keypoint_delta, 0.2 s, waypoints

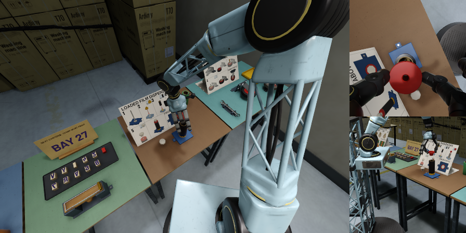R 43 669 532, 26 97 2, 10 0 -100, 51, tips 0 -42 176, 30 94 176, 0 32 178, -30 95 176. Camera 1709, 0 79 62, 100 0 0

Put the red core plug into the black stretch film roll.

R513533502501500486498500515t500515497m500477493r500500500
